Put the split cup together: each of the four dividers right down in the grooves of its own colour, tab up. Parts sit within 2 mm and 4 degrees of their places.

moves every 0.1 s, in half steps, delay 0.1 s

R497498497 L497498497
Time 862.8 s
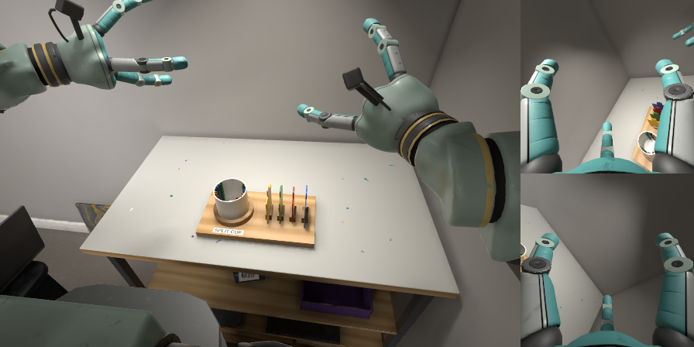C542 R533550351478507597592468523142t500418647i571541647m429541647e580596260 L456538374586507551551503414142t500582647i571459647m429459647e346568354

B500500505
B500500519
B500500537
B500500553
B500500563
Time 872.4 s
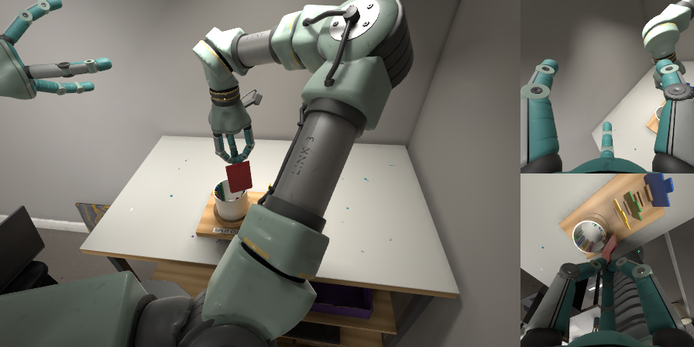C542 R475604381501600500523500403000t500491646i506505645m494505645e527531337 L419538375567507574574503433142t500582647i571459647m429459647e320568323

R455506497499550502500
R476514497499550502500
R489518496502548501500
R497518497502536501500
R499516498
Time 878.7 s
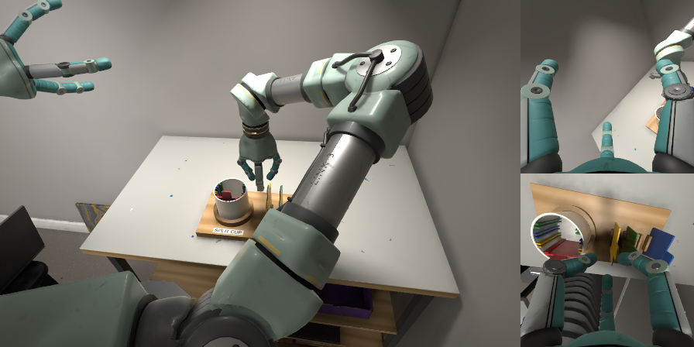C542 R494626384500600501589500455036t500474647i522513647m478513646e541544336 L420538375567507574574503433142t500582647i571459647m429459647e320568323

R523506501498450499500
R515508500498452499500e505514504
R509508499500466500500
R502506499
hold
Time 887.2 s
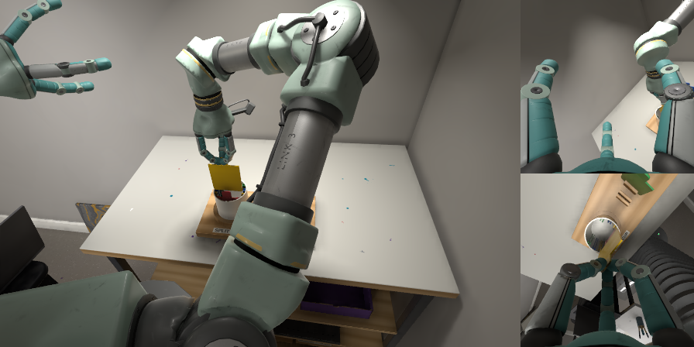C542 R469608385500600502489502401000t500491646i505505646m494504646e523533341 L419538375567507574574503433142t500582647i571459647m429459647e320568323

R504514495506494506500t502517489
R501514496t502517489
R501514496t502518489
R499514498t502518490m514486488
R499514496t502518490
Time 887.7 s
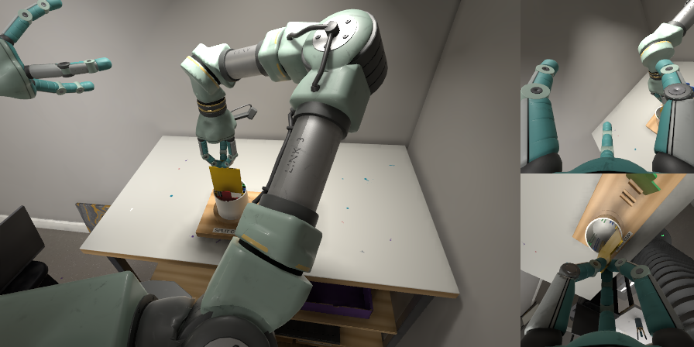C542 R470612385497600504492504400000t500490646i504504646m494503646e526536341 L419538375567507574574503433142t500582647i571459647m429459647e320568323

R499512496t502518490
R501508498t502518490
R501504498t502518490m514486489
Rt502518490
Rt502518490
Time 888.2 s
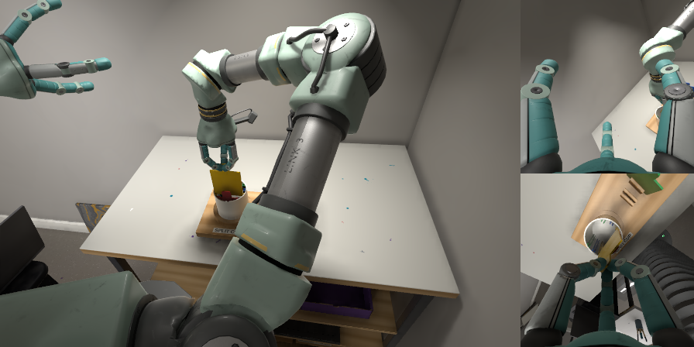C542 R470614385497600504492504400000t500490647i504504646m494503646e526537342 L419538375567507574574503433142t500582647i571459647m429459647e320568323

Rt502518490
Rt502518490
R499500498t502518489
R499516496t502518489
R497536495t502518490
R497562495t502518490
R497576497t502518490
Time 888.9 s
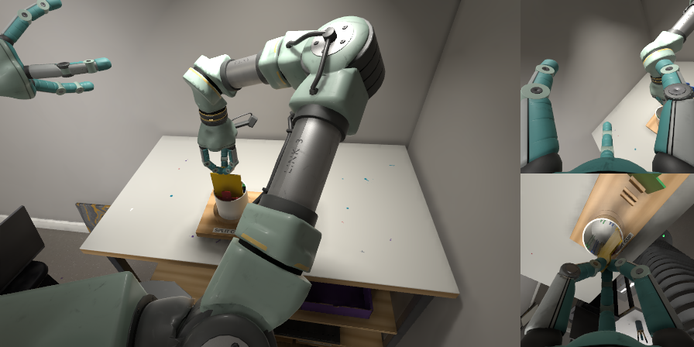C542 R469620385497600504492504400000t500490647i504504646m494503646e526539343 L419538375567507574574503433142t500582647i571459647m429459647e320568323

R499578498t502518489
R499568498t502518489e496542526
R499548496t502518490
R499528496t502518490
R501512496t502518490
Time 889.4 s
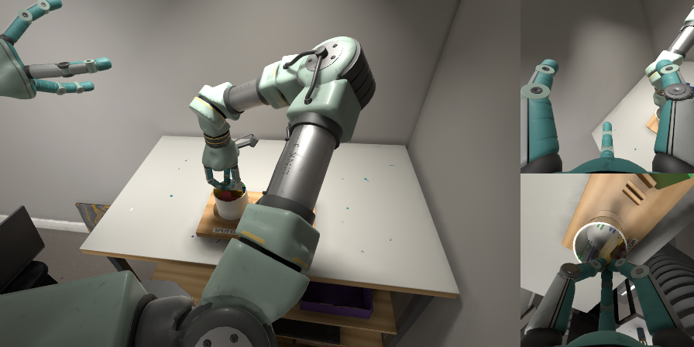C542 R469632385498600504492504400000t500490646i504504646m494503646e525546347 L419538375567507574574503433142t500582647i571459647m429459647e320568323

Rt502518490
Rt502518490
Rt502518489
Rt502518489
Rt502518489m513487489
R499492498t501509495i491494494m507493495
R499482498t500500501i500499500m501500500
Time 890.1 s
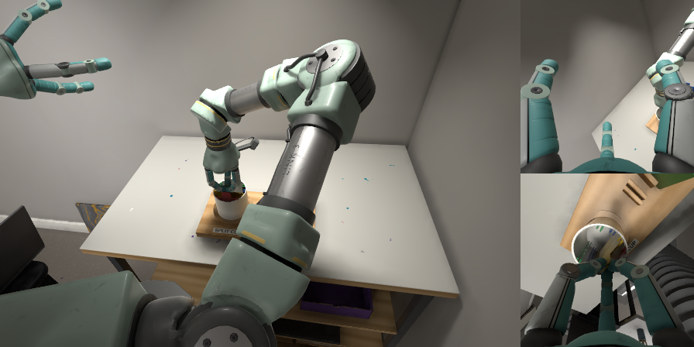C542 R469632385497600504492504400000t500490647i505505646m493503646e526546347 L419538375567507574574503433142t500582647i571459647m429459647e320568323

R499470498501492498500t500498500i501501500m499501500
R499460498501478498500t500498500i502501500m498501500
R502460499501464498500t500497499i503501499m497501499
R509464497499456498500t500493499i508504499m493504499
R520474496499452498500t500484499i517508500m486508500
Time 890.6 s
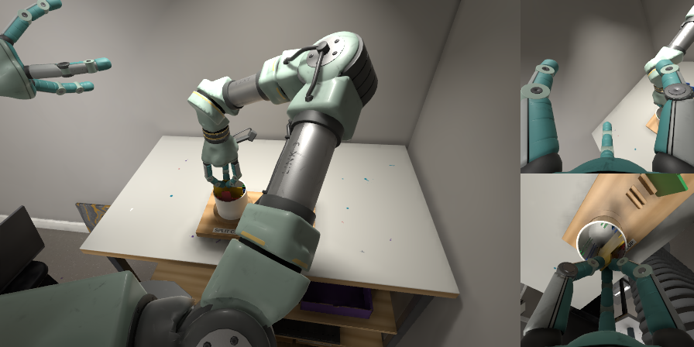C542 R470626385498600504511504401012t500483647i510508645m489506646e526542345 L419538375567507574574503433142t500582647i571459647m429459647e320568323

R533486495499452498500t500488500i517508501
R548492494499452498500t500493500i511505501
R559496491499452498500i504501500e541512481
R572498491501452498500i500499500
R580498491501454498500
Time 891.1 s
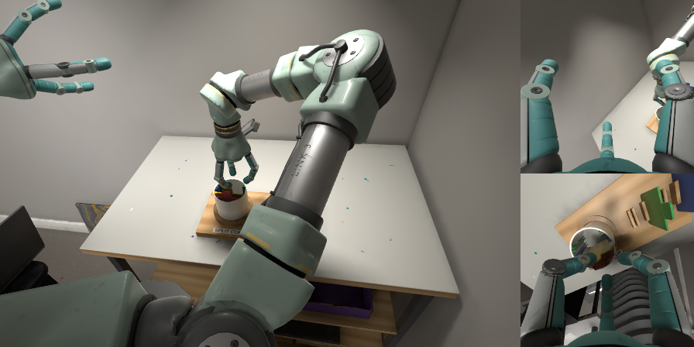C542 R479625384498600503541503409037t500474646i523513646m478512646e533543341 L419538375567507574574503433142t500582647i571459647m429459647e320568323

R589498490501454498500
R593498489499454498500
R595496489499452498500
R596496487499452498500
R595496489499452498500e550520459
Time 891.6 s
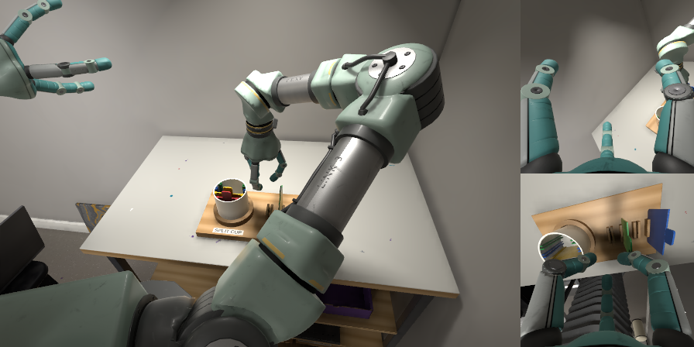C542 R500625382498600502571503429036t500474646i523513646m477513646e545545332 L420538375567507574574503433142t500582647i571459647m429459647e320568323

R593498489499452498500e548522460
R589498490499452496500e540520466
R583498490499452498500
R572498491499452498500
R563502492499452498500
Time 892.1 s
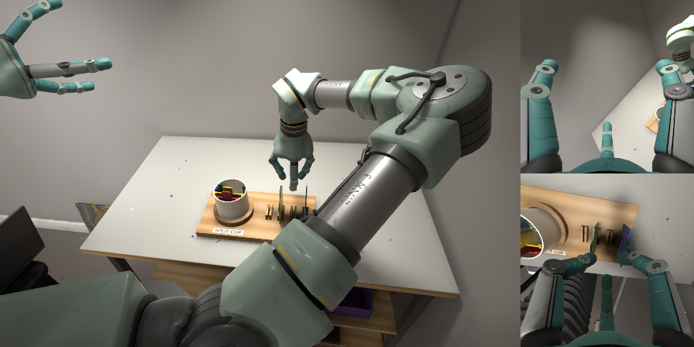C542 R516625381499600501589501454036t500474646i523513646m477513647e555549323 L420538375567507574574503433142t500582647i571459647m429459647e320568323

R548506494499452498500
R535514494499452498500
R520516496499460498500
R509514497
R503508497
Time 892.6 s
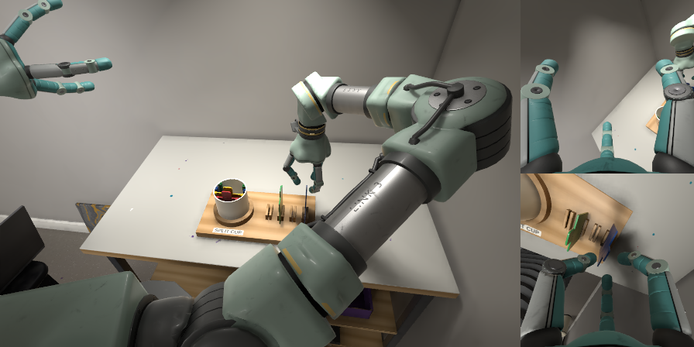C542 R524628380500600500598500482036t500474646i523513646m477513647e557550321 L420538375567507574574503433142t500582647i571459647m429459647e320568323

hold
R499500496
hold
hold
hold
hold
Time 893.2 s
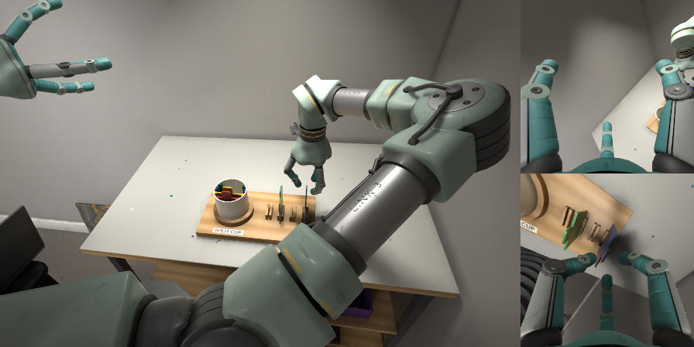C542 R524629380500600500599500483036t500474646i523513646m477513646e557551321 L420538375567507574574503433142t500582647i571459647m429459647e320568323

hold
R497496497
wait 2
R496512499t500505500i496498500m504498500
R494528498500498500500
R495536496t500505500i496498500m504498500
R497530497t500505500i496498500m504498500
R499518498t500505500i496498500m504498500
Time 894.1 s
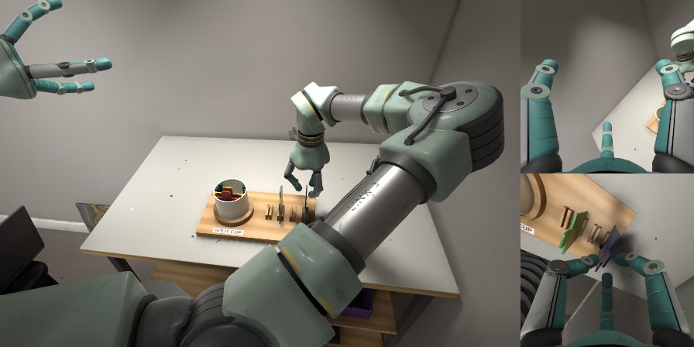C542 R523634380500600500599500484026t500479646i519511646m481510647e557553322 L420538375567507574574503433142t500582647i571459647m429459647e320568323

Rt500505500i496498500m504498500
Rt500505500i496498500m504498500
Rt500505500i496498500m504498500
Rt500505500i496498500m504498500
R499494498t500505500i496498500m505497500
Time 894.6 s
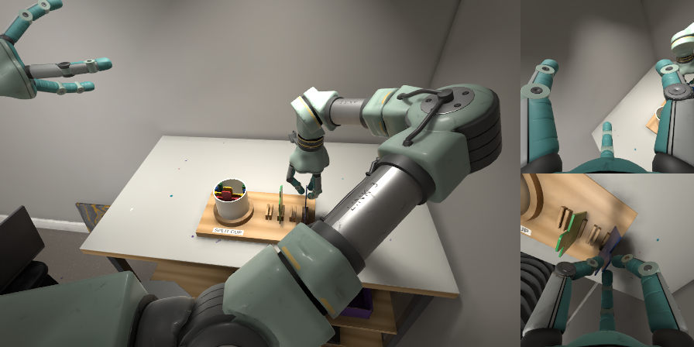C542 R523635380500600500599500484013t500487647i513508647m487508647e557553323 L420538375567507574574503433142t500582647i571459647m429459647e320568323

R499486498t500505500i496497500m505497500
R499474498t500505500i496497500m505497500e501498498
R499454498t500499500i495497500m501499500
R499434498500502500500t500499499i495497499
R497410497500516500500i494496499
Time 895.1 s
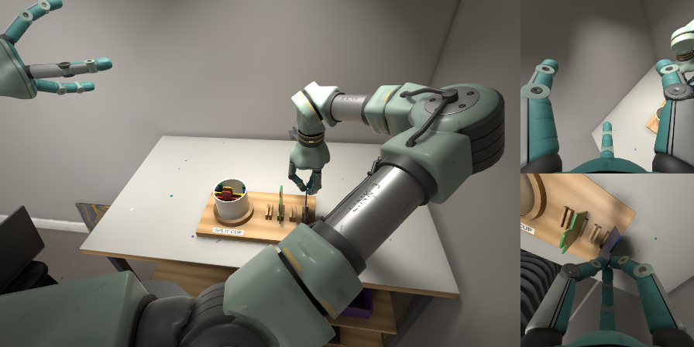C542 R523629380500600500599500484006t500488647i508505647m490506647e558552321 L420538375567507574574503433142t500582647i571459647m429459647e320568323

R497392497500532500500t500508497i496497497m506496497
R497386495500544500500t500515494i490493493m514492492
R497390497500548500500t500519490i485490487m520488486
R497410497500550500500t500518490i483488487m519487486
R492432498500550500500e484472499
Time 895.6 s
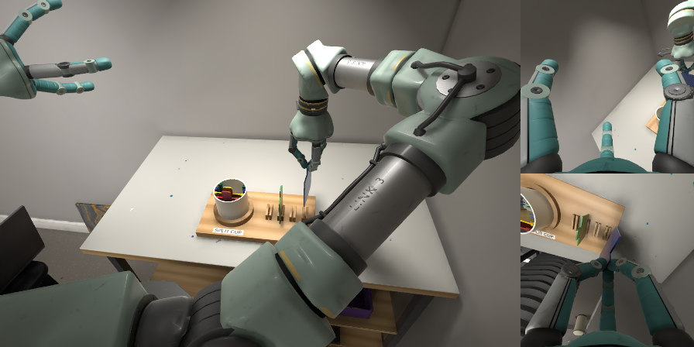C542 R523609380500600500591500458000t500492646i505505646m494505646e555542317 L420538375567507574574503433142t500582647i571459647m429459647e320568323

R479460500501550498500m517487487e482484511
R461480505501550498500i484487488
R434492509501550498500
R412496513500550500500
R395496516500550500500m516486487
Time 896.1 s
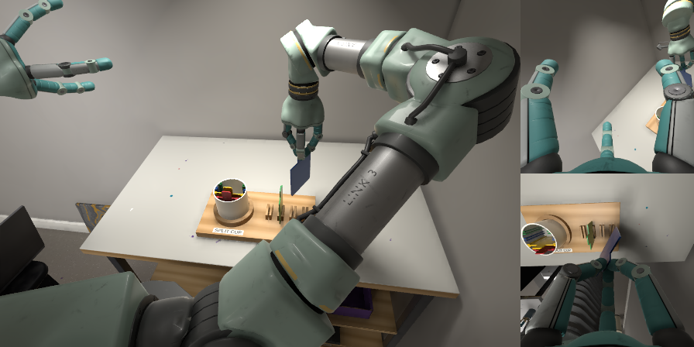C542 R513604382500600500567500426000t500491647i505505646m494505646e550538321 L420538375567507574574503433142t500582647i571459647m429459647e320568323

R382498516502550501500
R375498518502550501500
R371498519502550501500
R373498520499550502500e414488564
R377498519499550502500i485486488m516485487e415492560
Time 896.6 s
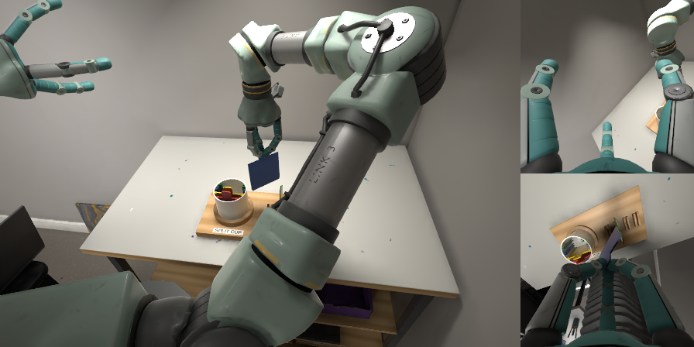C542 R490604386501600500541500409000t500491647i505505646m494505646e534533333 L420538375567507574574503433142t500582647i571459647m429459647e320568323

R390498517501550502500e421496553
R406498513502550501500e432504546
R428502509502550501500e452516540
R448508505500550500500e467520534
R472514502500550500500
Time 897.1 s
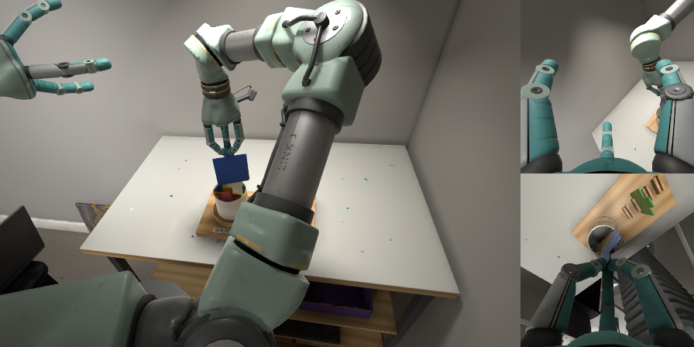C542 R471605390500600500503500400000t500491647i505504646m494505646e522534342 L419538375567507574574503433142t500582647i571459647m429459647e320568323

R487518500502548501500i486486488m515484487
R497518497501534502500
R501516496
R501510496
R501506498500502500500
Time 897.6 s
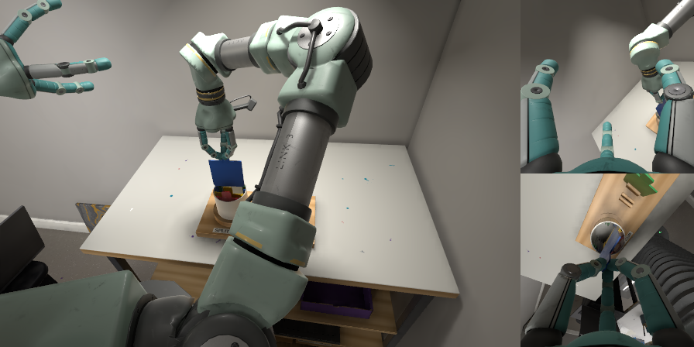C542 R470608390499600500485500401000t500491647i506504646m494504646e522535343 L419538375567507574574503433142t500582647i571459647m429459647e320568323

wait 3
Ri487486489m514484488
hold
R501496496
hold
hold
R500500494504504499500
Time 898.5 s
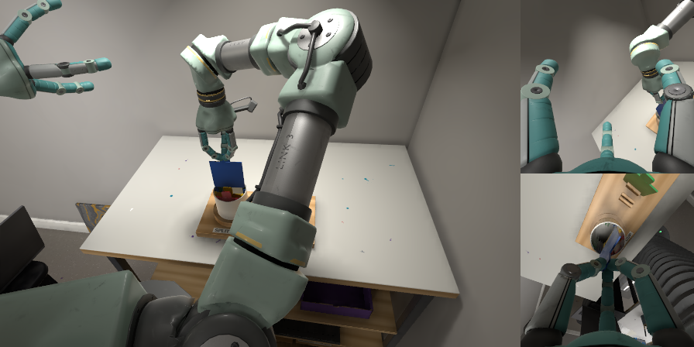C542 R470609390500600500485500401000t500491647i506504646m494504646e522536343 L419538375567507574574503433142t500582647i571459647m429459647e320568323

R500504494507508498500
R500508494507508498500
R499510496
R499512496502502499500t500518489i488486489m513484488
R499514496
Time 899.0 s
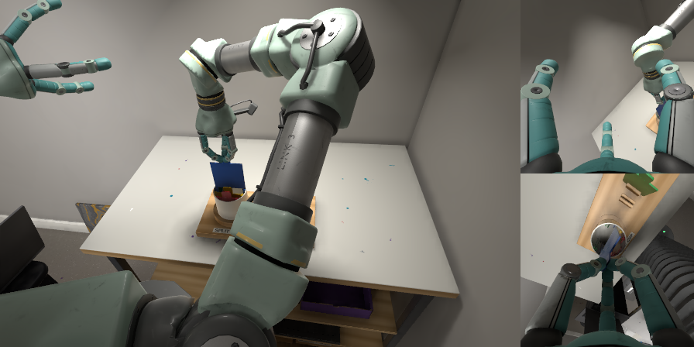C542 R470611389501600503481503402000t500491647i506504646m494504646e522536343 L419538375567507574574503433142t500582647i571459647m429459647e320568323

R501514498
R501510498
R501506498
hold
Rt500519489i489486490m512484488
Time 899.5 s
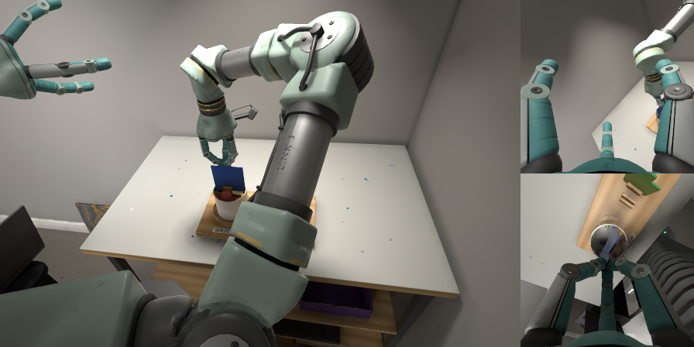C542 R470613389501600503481504402000t500491647i506504646m494504646e522537344 L419538375567507574574503433142t500582647i571459647m429459647e320568323

hold
hold
R499516498
R499538498
R499566498e499540525
R499582498e500550527
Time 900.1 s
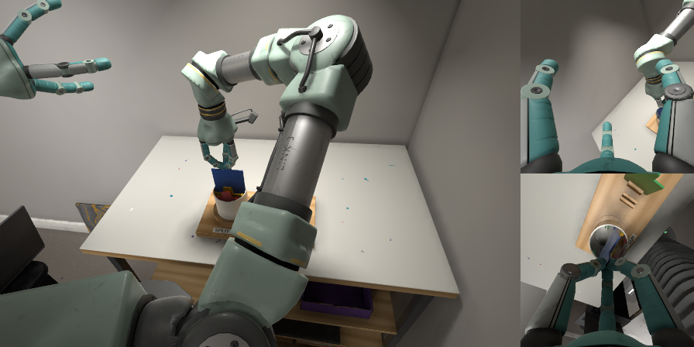C542 R470618389501600503481503402000t500490647i506503646m494504646e522539345 L419538375567507574574503433142t500582647i571459647m429459647e320568323

R499582498i490486491m511483489
R501570496
R501548496
R501530496
hold
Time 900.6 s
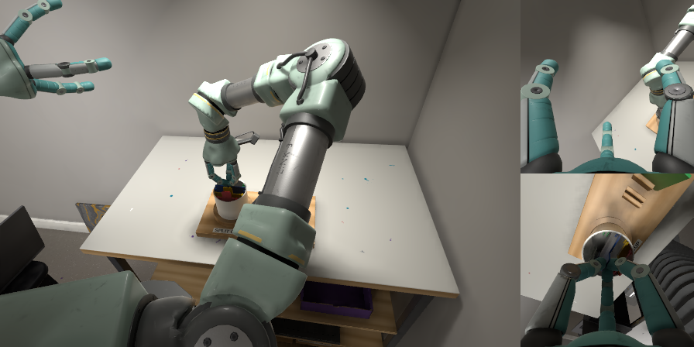C542 R470632389501600503481504402000t500490647i506503646m494504646e522546349 L419538375567507574574503433142t500582647i571459647m429459647e320568323

hold
hold
hold
R499488498t500515492i493489494m510491493
R499478498500498500500t500505498i498496498m503496498
R499464498500484500500t500499500i501500500m499500500
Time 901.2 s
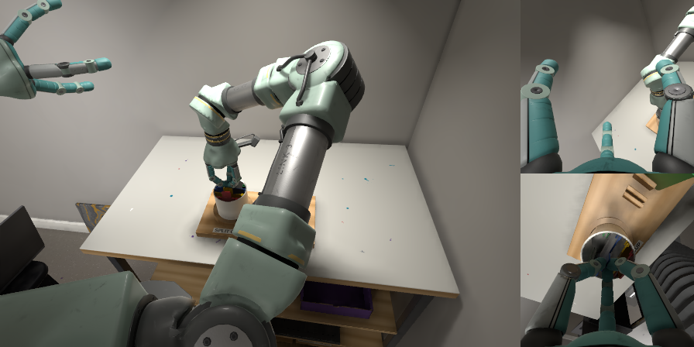C542 R470631389501600503481503402001t500490647i506504646m494504646e522546349 L419538375567507574574503433142t500582647i571459647m429459647e320568323

R501458496500468500500t500498500i502501500m498501500
R503460497498456499500t500497499i503501499m497501499
R509468497498450499500t500497499i504502499m496502499
R518480495499450498500t500489499i513506500m489506500e512500495
R527488494499448498500t500484499i518509500m487507501
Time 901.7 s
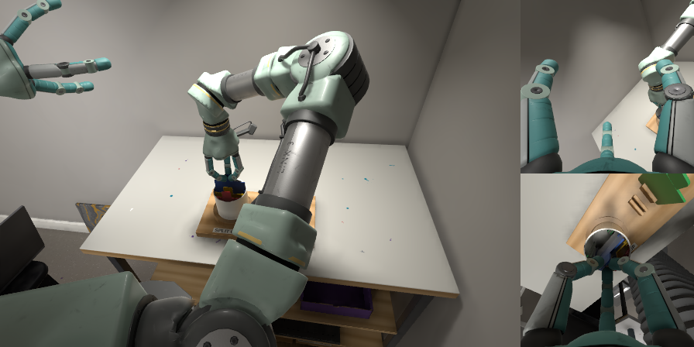C542 R471625389501600503508503400012t500484647i511507645m489507645e524543347 L419538375567507574574503433142t500582647i571459647m429459647e320568323

R536494492499448498500t500489500i513507501m489506501
R543498488498448499500t500496500i506504501
R552498489498450499500
R556498488498450499500
R560496487498450499500
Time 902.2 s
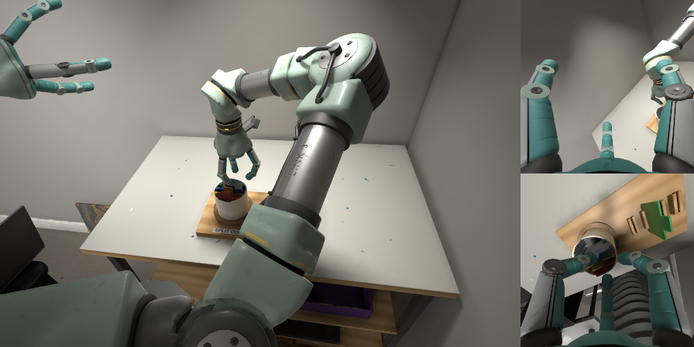C542 R480625388500600502543502410036t500474647i523514647m478513646e531543343 L419538375567507574574503433142t500582647i571459647m429459647e320568323

R563496486498448499500
R563496486498448499500
R565498486498448499500e544514474
R563498486499450498500
R561498485499450498500
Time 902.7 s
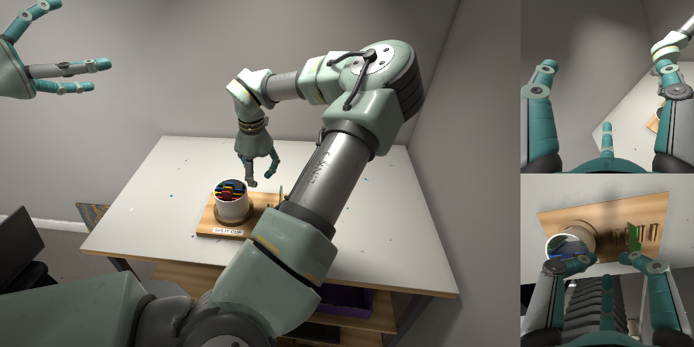C542 R493625385500600501573501431036t500474647i523513647m478513646e540545337 L419538375567507574574503433142t500582647i571459647m429459647e320568323

R556496488500450500500
R552498489500448500500
R545500489498448499500
R536504490498448499500
R528510492498450499500
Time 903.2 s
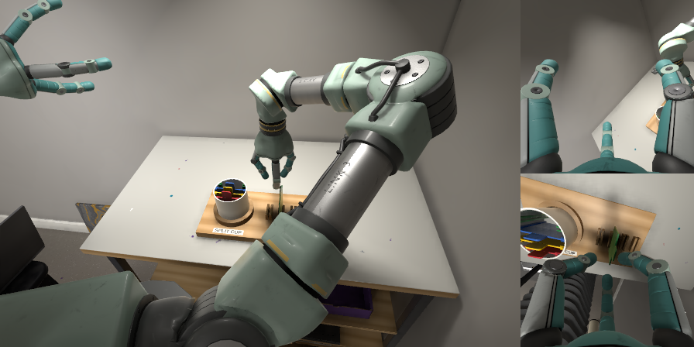C542 R504626383500600500594500465036t500474647i523513647m478513646e547546331 L420538375567507574574503433142t500582647i571459647m429459647e320568323

R518514495500452500500
R510514495500466500500
R503512497e502514507
hold
R499500498500498500500
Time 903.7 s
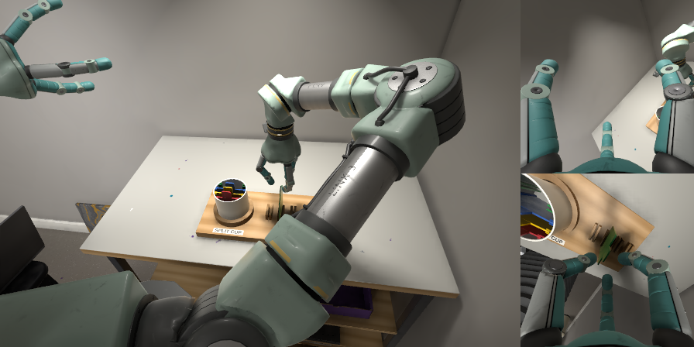C542 R506628383499600500599501483036t500474647i523513647m478513646e549548330 L420538375567507574574503433142t500582647i571459647m429459647e320568323

hold
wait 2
R499514496t500505500i496497500m504498500
R502530494501498498500
R502538494t500505500i496497500m504498500
R501532496500498500500t500505500i495498500m504498500
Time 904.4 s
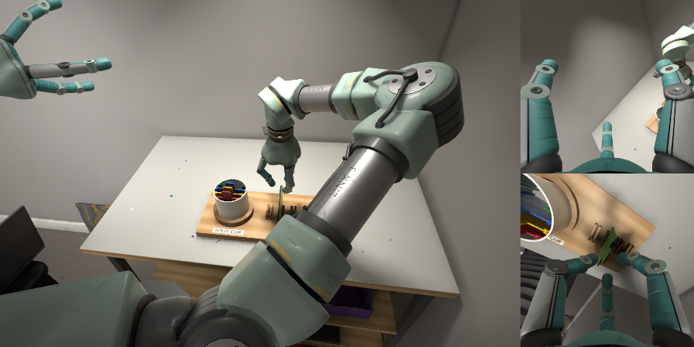C542 R507632383500600500599500484028t500479647i520511647m481511646e549550331 L420538375567507574574503433142t500582647i571459647m429459647e320568323

R499518498t500505500i495498500m504498500
Rt500505500i495498500m504498500
Rt500505500i495497500m504497500
Rt500505500i496497500m504497500
Rt500505500i495497500m504497500
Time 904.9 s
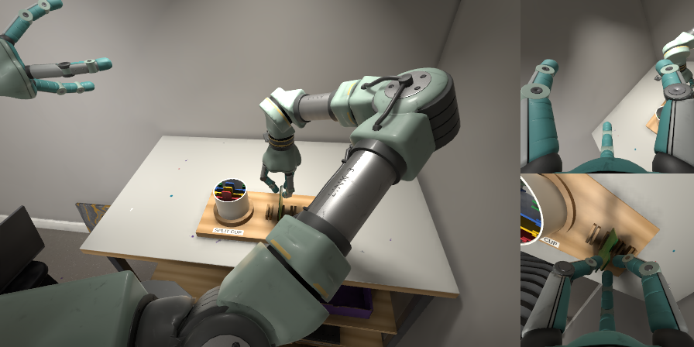C542 R507635383500600500599500484016t500485647i514508647m486508647e549551332 L420538375567507574574503433142t500582647i571459647m429459647e320568323

Rt500505500i495497500m504498500
R499488498t500505500i495497500m505498500
R499474498t500501500i495497500m505497500
R499454498t500500499i494496499m500499499
R499434498500502500500t500505498i495496497m504497498
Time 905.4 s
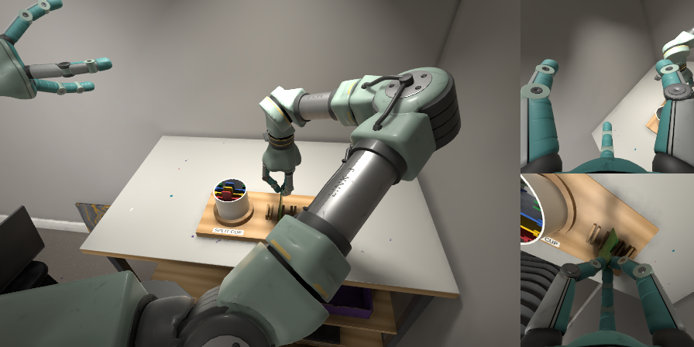C542 R507632383500600500599500484005t500488647i508505648m491505647e549550331 L420538375567507574574503433142t500582647i571459647m429459647e320568323

R499410498501516498500t500512494i490493492m510494493e492464485
R497392497501532498500t500518491i485490488m517490489
R497384497500544500500t500518490i483488487m518488487
R497390497500550500500m516488488
R497410497500550500500
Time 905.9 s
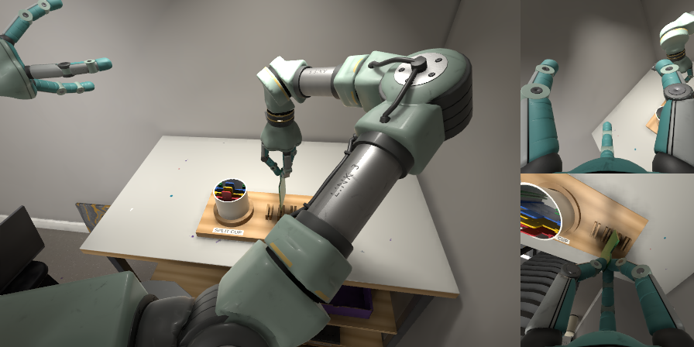C542 R507614383500600500595500468000t500491646i505505646m494505645e548541326 L420538375567507574574503433142t500582647i571459647m429459647e320568323

R494434498500550500500
R485460502500550500500i484487487
R473480506500552500500e475490520
R457492512500552500500e467494532
R443498514500550500500e459496540
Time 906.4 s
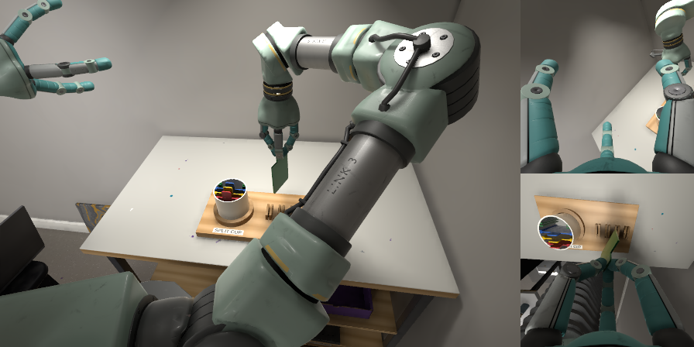C542 R503604384500600500575500433000t500491646i505505646m494505645e544537327 L420538375567507574574503433142t500582647i571459647m429459647e320568323

R430498518500550500500m515487489e449492545
R422498522500550500500
R415496524500550500500
R413498524500550500500
R414498522502550501500i485486488m514487489
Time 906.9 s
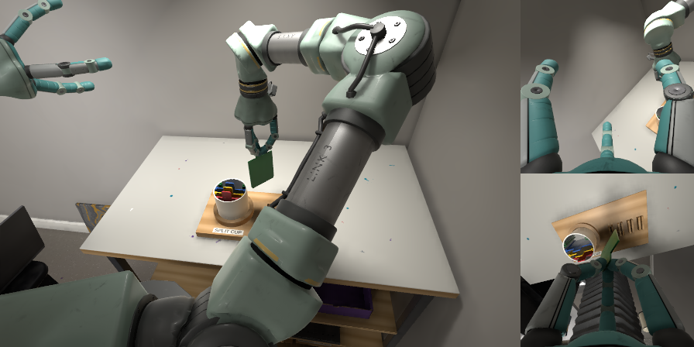C542 R490604388500600499550499413000t500491647i505504646m494505645e532534335 L420538375567507574574503433142t500582647i571459647m429459647e320568323

R418498521502550501500
R427496520502552501500
R436498518502552501500e443506535
R450502512500552500500e461516532
R466506508500550500500e477524528
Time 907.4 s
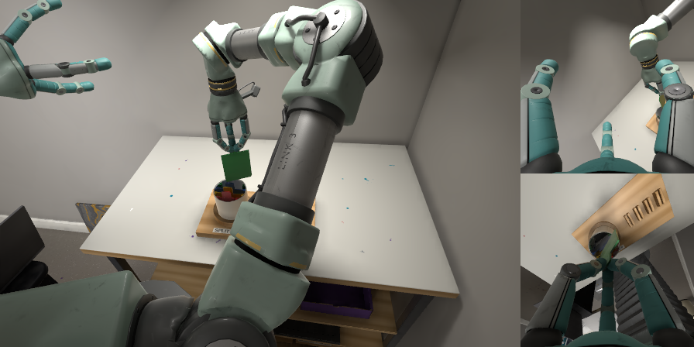C542 R474604393500600500516500401000t500491647i506504646m494505645e521533342 L419538375567507574574503433142t500582647i571459647m429459647e320568323

R482514503500550500500e489524522
R494518500502548501500t500517490m513486489
R499518498502534501500
R499514498
R499510498500506500500
